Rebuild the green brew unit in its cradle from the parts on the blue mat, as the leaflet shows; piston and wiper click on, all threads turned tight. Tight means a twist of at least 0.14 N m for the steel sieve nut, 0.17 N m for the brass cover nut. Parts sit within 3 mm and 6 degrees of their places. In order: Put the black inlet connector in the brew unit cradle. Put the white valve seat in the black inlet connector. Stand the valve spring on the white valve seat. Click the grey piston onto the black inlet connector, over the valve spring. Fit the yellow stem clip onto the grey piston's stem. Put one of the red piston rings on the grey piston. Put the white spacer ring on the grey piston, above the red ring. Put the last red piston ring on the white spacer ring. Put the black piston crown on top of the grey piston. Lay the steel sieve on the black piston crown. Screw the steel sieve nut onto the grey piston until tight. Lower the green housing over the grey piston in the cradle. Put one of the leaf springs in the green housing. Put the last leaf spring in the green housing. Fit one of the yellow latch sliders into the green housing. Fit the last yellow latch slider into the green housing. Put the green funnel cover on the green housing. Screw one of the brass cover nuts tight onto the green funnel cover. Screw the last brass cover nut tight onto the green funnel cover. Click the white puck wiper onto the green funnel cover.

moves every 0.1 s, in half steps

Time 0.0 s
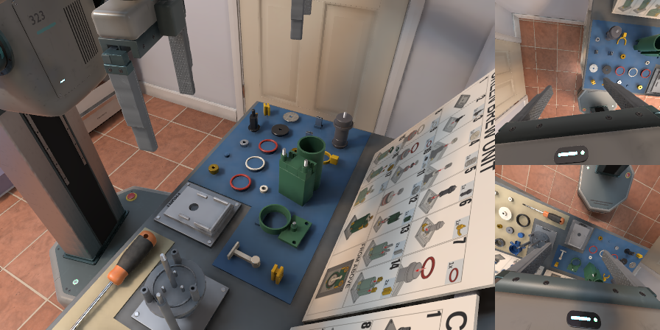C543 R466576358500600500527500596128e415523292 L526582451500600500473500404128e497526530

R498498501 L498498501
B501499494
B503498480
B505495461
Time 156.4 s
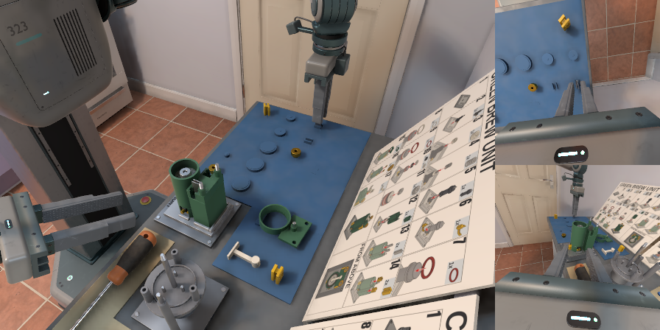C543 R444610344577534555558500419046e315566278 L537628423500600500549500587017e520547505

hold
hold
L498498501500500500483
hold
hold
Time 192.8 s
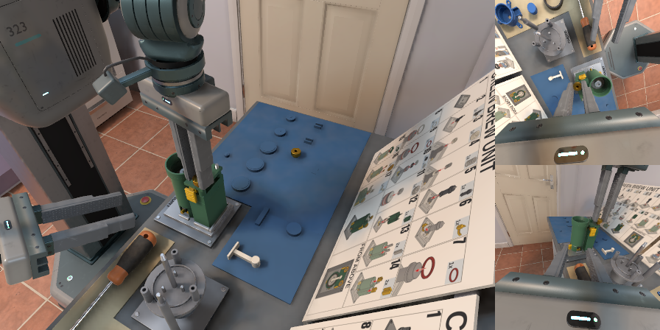C543 R444610344577534555558500419046e315566278 L475599348500600500425500566020e490505428

L499498504500544500500
L499498504500588500500
L499498504500622500500
L499498502500636500500
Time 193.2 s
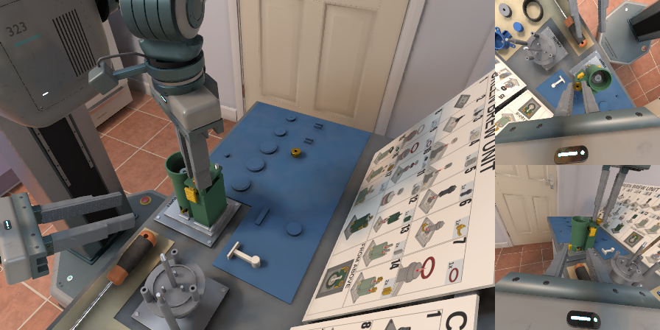C543 R444610344577534555558500419046e315566278 L475599348500600500456500590020e494508428

L499498502500638500500
L499498502498640499500
L499498502498640499500
L499498502500640500500
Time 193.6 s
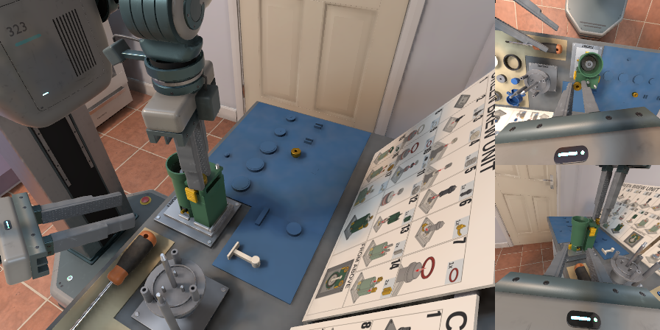C543 R444610344577534555558500419046e315566278 L475599348500600500534500594020e499516429

L498498501500640500500
L498498501500640500500
L497498503499640502500e516538496
L499498504499640502500
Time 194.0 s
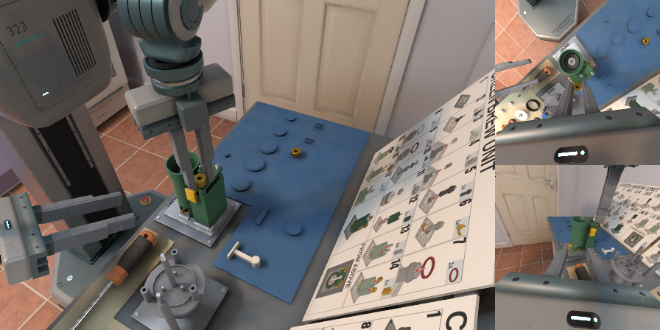C543 R444610344577534555558500419046e315566278 L475599348501600500591499541020e502523428

L499498504499640502500
L497498503499640502500
L498498501500640500500
L498498501500640500500
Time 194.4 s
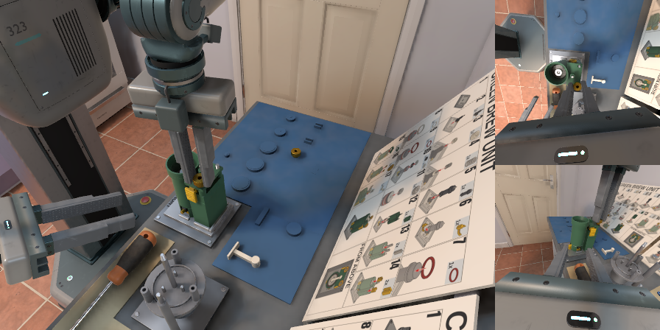C543 R444610344577534555558500419046e315566278 L475599348500600500593500462020e504529428

L498496501500640500500
L499498504500640500500e506530493
L499498504500640500500
L499498504500640500500
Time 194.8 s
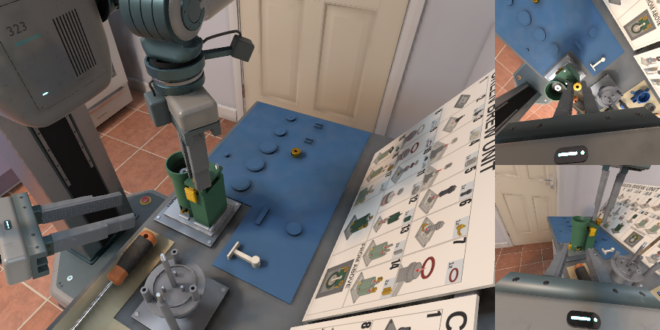C543 R444610344577534555558500419046e315566278 L475599348500600500537500407020e506534428

L499498502500640500500
L499498502500640500500
L499498502500640500500
L498496501500640500500e500518494
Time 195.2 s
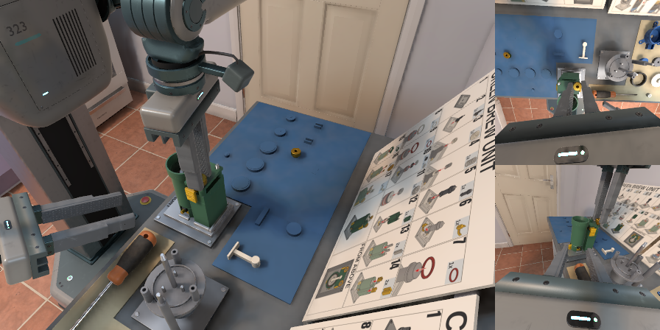C543 R444610344577534555558500419046e315566278 L475600348500600500459500409020e506539427

L499496504498640499500
L497496503498640499500
L499496504498642499500
L499496502500634500500
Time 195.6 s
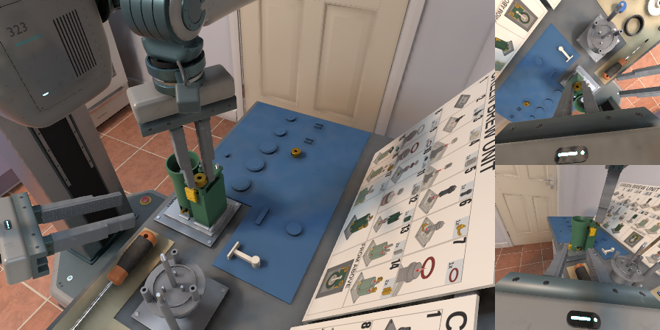C543 R444610344577534555558500419046e315566278 L475599348500600500409500458020e507542427

L499498502500596500500
L498498501500552500510
L498496501498518499507
hold
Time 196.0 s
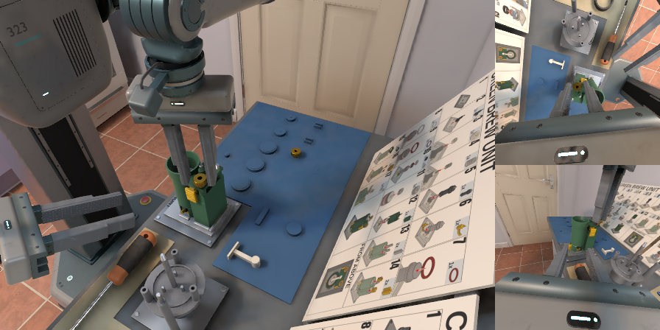C543 R444610344577534555558500419046e315566278 L475599348500600500400500509030e507543426

L501498504
L501496504
L499486504
L499474504500492500500
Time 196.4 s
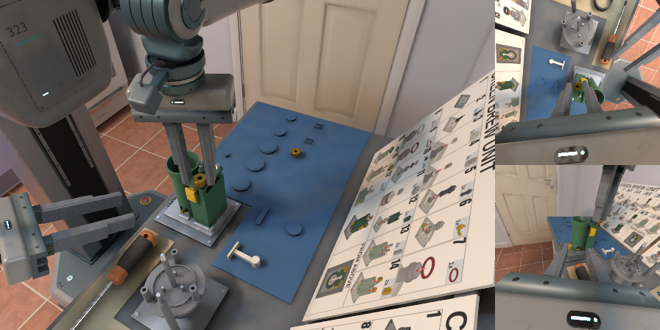C543 R444611344577534555558500419046e315566278 L475599348500600500400500509027e507543426

L498474501500456500500
L499482502500412500500
L499492502500378500500e494476498
L499496502500364500500e495472503
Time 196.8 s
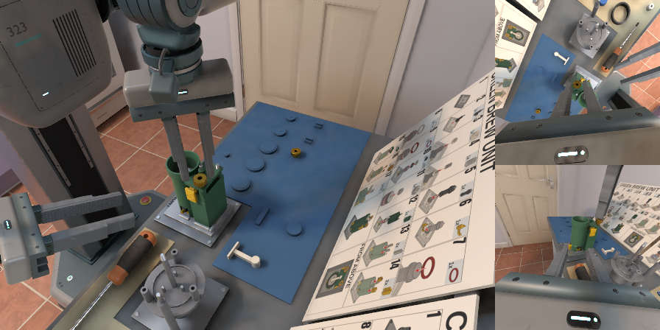C543 R444610344577534555558500419046e315566278 L475596348500600500404500471027e506540426

L499498504500360500500
L499498504500360500500
L499498504500360500500
L499498502499360502500
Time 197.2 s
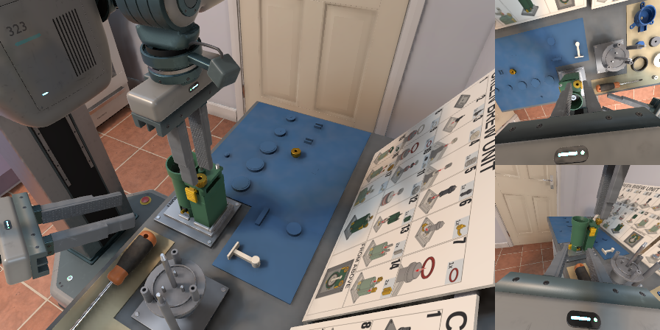C543 R444610344577534555558500419046e315566278 L475596348500600500455500411027e505535427

L499498502498360501500
L499496502498360499500
L499498504500360500500e491470502
L499498504500360500500
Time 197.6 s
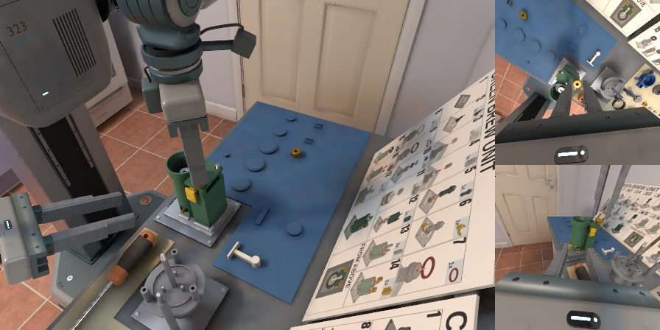C543 R444610344577534555558500419046e315566278 L475596348500600500523500403027e505531428

L499498502500360500500
L499498504498360499500
L499498502498360499500
L499498504498360499500e487466503
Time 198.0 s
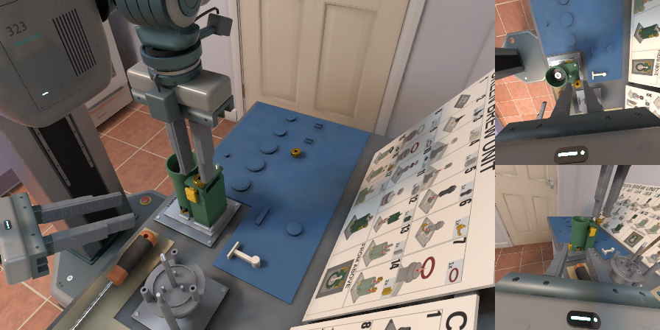C543 R444610344577534555558500419046e315566278 L475596348500600500591500459027e503526428

L499498504498360501500
L499496504499360502500
L499496504500360500500
L499498502500360500500
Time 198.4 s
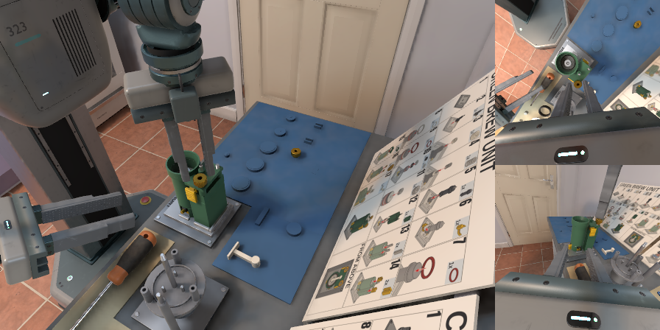C543 R444610344577534555558500419046e315566278 L475596348500600500596500528027e501520429

L499498502500360500500e476458497
L499498502498360499500
L499496502498360499500
L499498504500360500500
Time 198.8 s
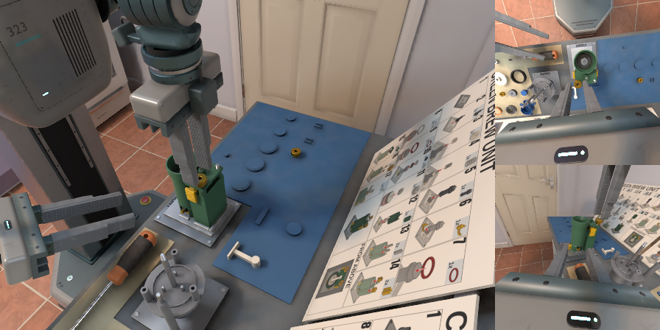C543 R444610344577534555558500419046e315566278 L475596348500600500537500593027e497512429

L499498504500360500500
L499498504500360500500
L499496502500360500500
L499500502500368500500
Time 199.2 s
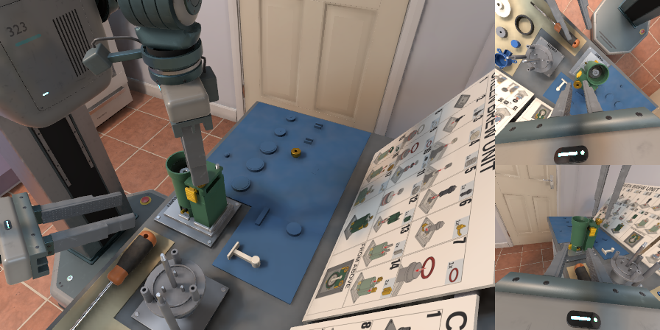C543 R444610344577534555558500419046e315566278 L475596348500600500459500591027e492505429

L499512502500404500500
L499524504
L499524504
L501514504498496499500
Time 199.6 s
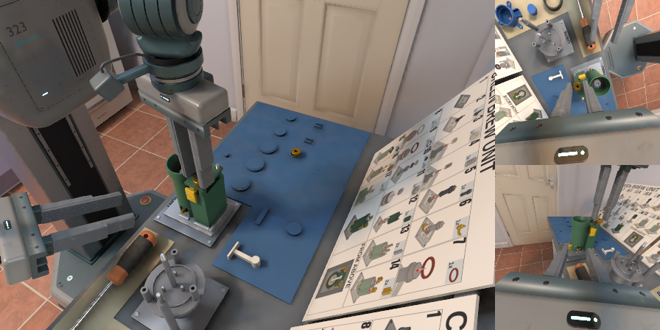C543 R444610344577534555558500419046e315566278 L475599348500600500425500566027e489503427

hold
L499498504500500500487
hold
hold
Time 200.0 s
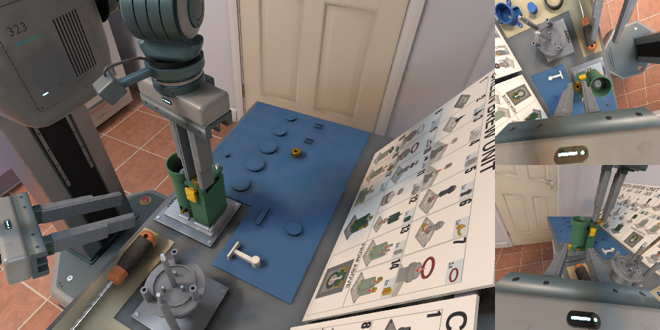C543 R444610344577534555558500419046e315566278 L475600348500600500425500566020e489503427

hold
hold
L499498504500500500490
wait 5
L499498504
hold
hold
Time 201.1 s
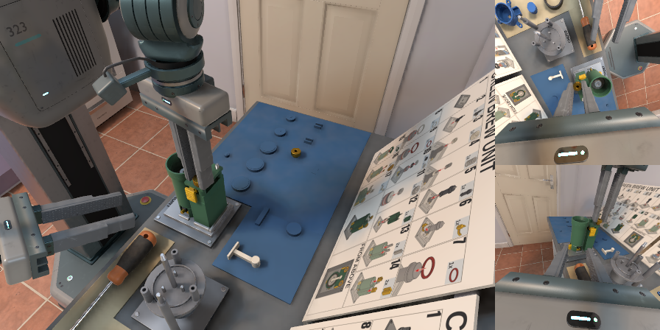C543 R444610344577534555558500419046e315566278 L475600348500600500425500566020e489503427

L499498504500546500500
L499498504500590500500
L499498504500626500500
L499498504500636500500
